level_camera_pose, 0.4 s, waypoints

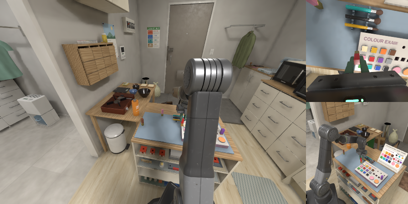R 223 510 583, 0 100 0, 100 0 4, 17. Base. Camera 639, 0 52 85, 100 0 0
R556628396500600500600500504017 B500500500

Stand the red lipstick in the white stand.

R593626387501600500599500484000
